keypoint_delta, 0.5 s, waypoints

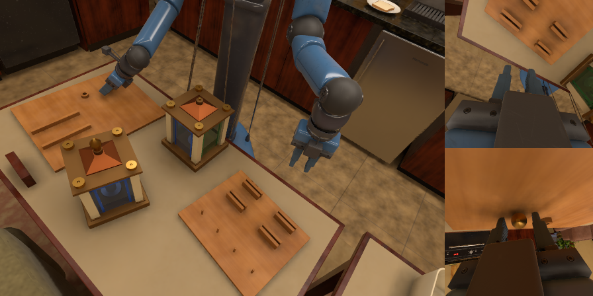R -351 731 853, -63 76 14, -23 0 -97, 45. L 276 545 417, 0 100 0, -93 0 37, 28. Base. Camera 765, 10 77 63, 99 -13 0

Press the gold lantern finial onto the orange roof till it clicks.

R500500500491501461509501539 L500500500 B500500500
